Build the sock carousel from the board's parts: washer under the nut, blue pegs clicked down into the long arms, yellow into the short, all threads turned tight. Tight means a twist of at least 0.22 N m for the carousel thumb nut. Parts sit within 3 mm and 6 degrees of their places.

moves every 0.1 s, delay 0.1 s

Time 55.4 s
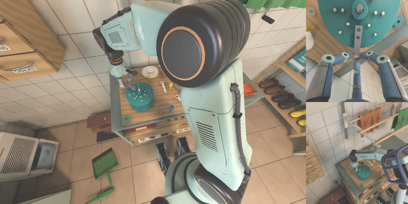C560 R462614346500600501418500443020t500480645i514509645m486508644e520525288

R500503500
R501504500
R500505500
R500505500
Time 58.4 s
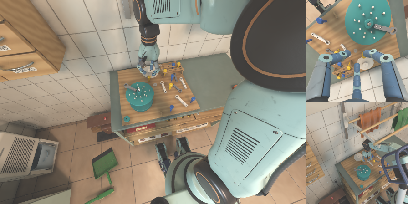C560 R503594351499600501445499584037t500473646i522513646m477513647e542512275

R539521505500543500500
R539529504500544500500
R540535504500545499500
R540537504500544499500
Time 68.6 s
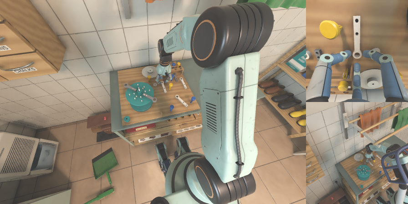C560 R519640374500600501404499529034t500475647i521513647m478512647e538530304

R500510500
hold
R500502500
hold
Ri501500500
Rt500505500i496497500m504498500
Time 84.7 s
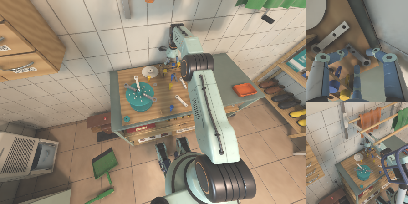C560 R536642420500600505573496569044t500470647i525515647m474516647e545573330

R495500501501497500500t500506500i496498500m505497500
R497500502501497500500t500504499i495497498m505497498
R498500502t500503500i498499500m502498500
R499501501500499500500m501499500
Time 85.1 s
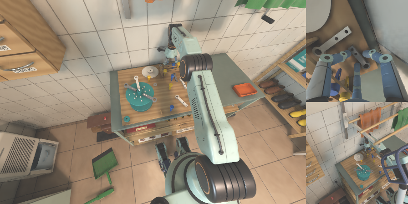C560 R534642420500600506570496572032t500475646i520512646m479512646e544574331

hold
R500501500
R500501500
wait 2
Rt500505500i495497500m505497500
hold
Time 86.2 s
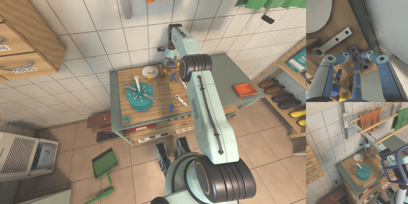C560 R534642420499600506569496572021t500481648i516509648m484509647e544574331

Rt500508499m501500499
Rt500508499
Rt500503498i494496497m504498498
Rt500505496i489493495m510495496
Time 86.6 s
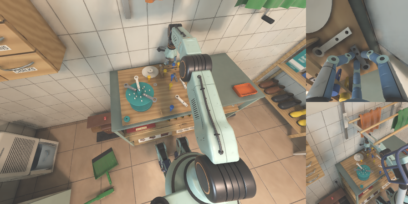C560 R534642420499600506569496572017t500486648i517510647m486508647e544574331

Rt500505497i488492495m510495496
Rt500506497m508497497
R500499500i490494496m506500498
R500497500m506501498
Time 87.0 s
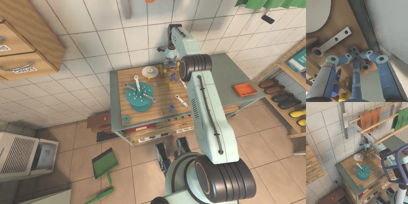C560 R534642420500600506569496572013t500487646i516509647m489504646e544574330

R500493500501500500500
R499487500504500501500
R499480499505499501500i490492495m507501498
R498472498505499500500
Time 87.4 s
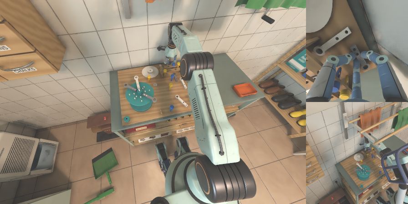C560 R534638420499600510569494572013t500487646i516510648m489505646e544566328

R498469498505498500500
R497468499505498500500i489494495m506497497
R496473496503497500500
R494482491501496500500
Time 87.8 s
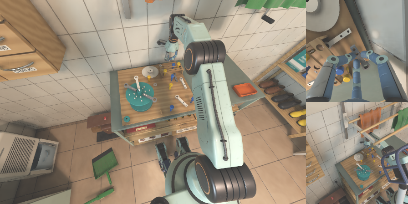C560 R533625420498599517567488573012t500487646i516510648m490504646e544554323

R489487480499494500500
R480489465498490499500i490493495m506500497
R474489453498487499500
R471489448498486499500
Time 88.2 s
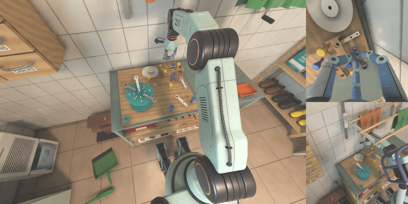C560 R526619408497599516558488581011t500488646i516510648m490503645e541539312

R471490447498485499500
R471491447498485499500i490492495m506502498
R470490446498485499500
R469489445498484499500
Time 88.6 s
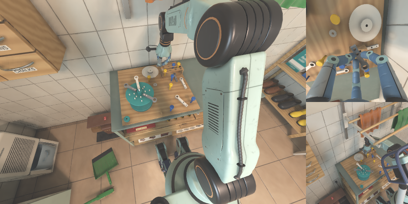C560 R513615384496599514538489592011t500488646i516510648m490503645e539523295

R470490447498484499500
R470490447497485500500
R470492448497485500500
R471494449498485500500
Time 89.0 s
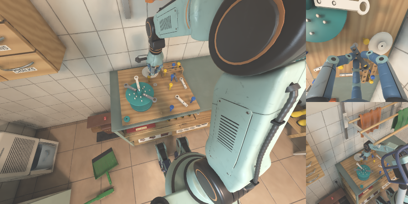C560 R500611360494599511515490598011t500488646i516510648m490503645e539515281

R478500461498489500500
R487509478498494500500
R494511491499497500500
R498506497i490491494m506503498
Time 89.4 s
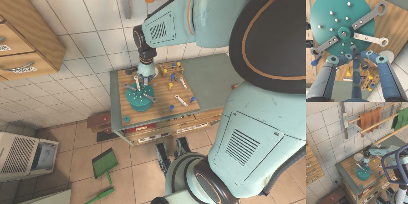C560 R493613346493599509501492600011t500488646i516510648m490503645e539513276

hold
Ri489494495m505499498
hold
R500500500500500503500
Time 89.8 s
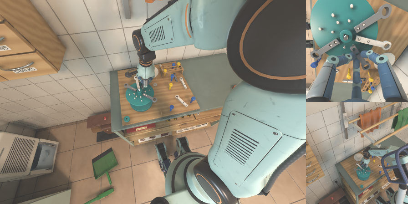C560 R492613346493599508501492600011t500488646i517510648m491503645e539513276

R500500499502500506500
R501501499503500506500
R501502499
R500502500i490492495m507501497
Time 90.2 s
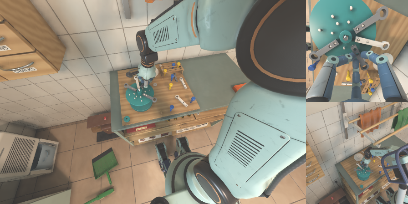C560 R492614346486598511501489599011t500488646i516510648m490502645e541511274

R500502500
R500503500
R500504500
R500505500
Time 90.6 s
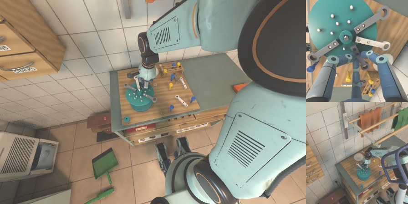C560 R492615346486598511501489599011t500488646i516510648m491502645e541512275

R500505500
R500504500
hold
hold
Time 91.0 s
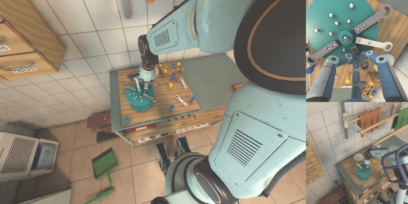C560 R492617346486598511501489599011t500488646i516510648m491502645e540512275

hold
R500501500500497500500
R500503500500495500500
hold
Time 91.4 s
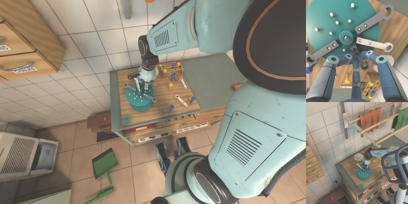C560 R492617346486598510497489599011t500488646i516510648m491502645e540512276

hold
hold
R499499500t500502499i495496498m503501499
Rt500501500i499500500m501500500
R500499500t500498500i502501500m498501500
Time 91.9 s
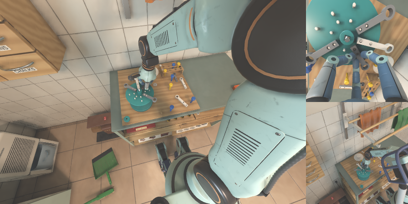C560 R492617346486598510497489599012t500488646i517510648m491502645e540512276

R500497500t500496500i503502499m496502500
R500492500t500493500i504502499m493505501
R500489500t500493501i502500499m493506502
R500492500i500499499
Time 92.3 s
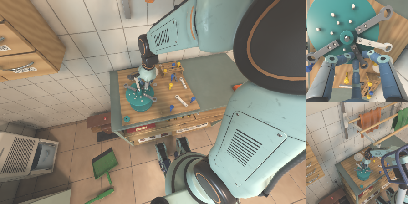C560 R492615346486598510497489599021t500482646i520512647m486505645e541512275

Ri498499500m497503501
Ri498499499m499502500
Ri499499500
R501498501t500505500i495497500m504498500
R502493505500497500500m504498500
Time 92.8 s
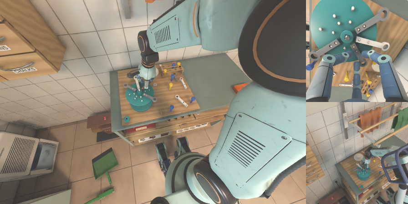C560 R492613346486598510497489599025t500479647i519511647m482510646e541511274

R505487513501493499500t500505500i495497500m504498500
R512484529502485497500t500505500i495497499m504498500
R519484545502478495500t500505500i495497499m504498500
R523487555502473494500t500505500i495497500m504498500
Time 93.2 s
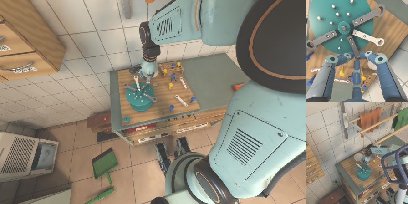C560 R496607355487599510480488597013t500486647i512507647m487507647e540514280

R524491558503471494500t500505500i496498500m504498500
R524500557503470495500t500505500i496498500m504498500
R524511557502470495500t500505500i495497500m504498500
R524523555502472494500t500504500m505497500
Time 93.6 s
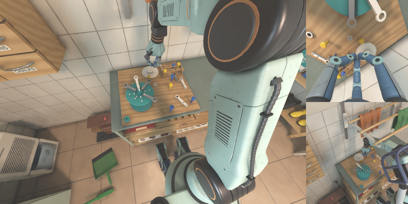C560 R507605380491599508439488579002t500492647i508505647m492505647e538526298

R522532552502474495500t500502499i498499499m501499499
R520537549502475495500t500506497i494496496m506496497
R520541548502475495500i493496496
R517544541502478496500i494496497
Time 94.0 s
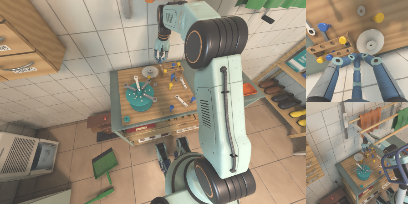C560 R516619402496600507413494548000t500493647i507504647m493504647e538547317

R514545532501483497500
R508538519501490498500
R501526506
R499513500
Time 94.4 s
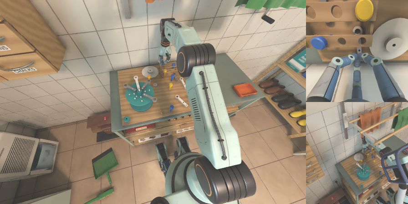C560 R522636414499600506404497529000t500493647i506504647m493504647e538562325

hold
hold
hold
R499502500501500499500i494497497
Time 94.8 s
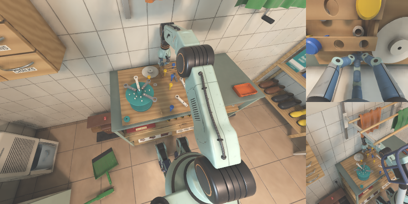C560 R521638414499600507404497529000t500493647i506504647m493504647e538562325

R499505500501500497500
R499506500501500497500
R500505500t500505498i495497497
R500503500m505497497
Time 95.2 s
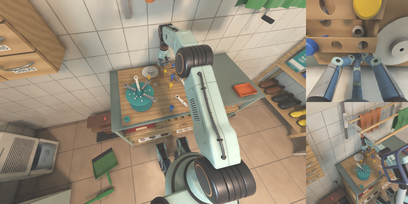C560 R521640414502600509404499529000t500494647i506504647m493504647e537562325

hold
Rt500504497
R501503500
R500503501
R500502502
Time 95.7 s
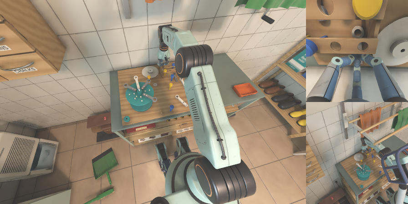C560 R521640414502600509404499529000t500493647i506504647m493504647e537562325

R500502504501500501500
R499503506502500501500
R499502508503500501500
R498502509503500501500i495499498
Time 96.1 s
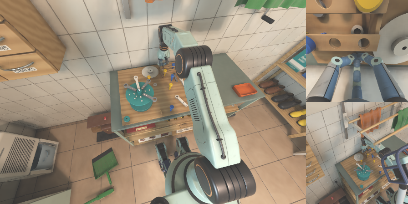C560 R521640416500599511404497529000t500493647i506503646m493504647e537563326

R498502510503500501500
R498502509503500502500t500504498
R499502508503500502500i496499498
R500502506
